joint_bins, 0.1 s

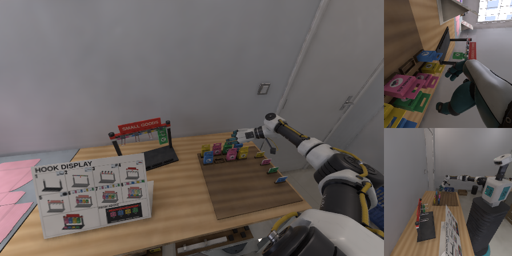R joints 4 79 71 134 -62 -129, 462 -581 179, 72 -7 -69, 17 98 7, 61, tips 15 9 125, 24 85 125, 6 85 125, -10 40 66, -21 39 60. Torso joints 371. Base. Head -31 33. Camera 78 -53 672, 71 -43 -56, -51 -86 1

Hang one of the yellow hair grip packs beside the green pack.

115 131 118 143 133 113 162 128 128 128 128 128 128 128 128 128 128 128 128 128 128 128 128 128 128 128 128 128
